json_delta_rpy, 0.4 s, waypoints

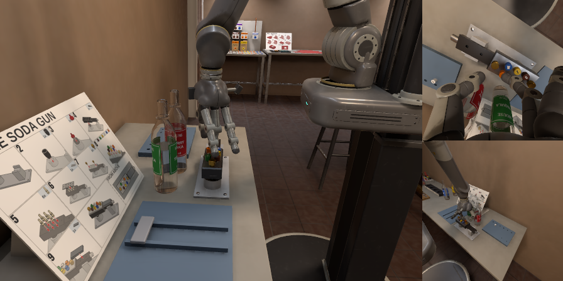R 439 98 135, 4 -6 -100, -54 84 -7, 34, tips 0 -28 176, 30 123 158, 0 29 180, -30 124 157. Base. Camera 298 879 451, 15 -91 -39, -98 -17 2

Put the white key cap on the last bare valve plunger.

{"arm": {"position": {"x": 30.3, "y": -139.0, "z": 1.5}, "rotation": {"roll": 0.0, "pitch": -0.1, "yaw": -0.5}, "thumb": {"thumb_x": 0.0, "thumb_y": -0.6, "thumb_z": -0.1}, "index": {"index_x": 0.0, "index_y": 1.6, "index_z": -1.6}, "middle": {"middle_x": 0.0, "middle_y": -2.4, "middle_z": -2.0}, "ring": {"ring_x": 0.0, "ring_y": 0.1, "ring_z": -0.1}}}
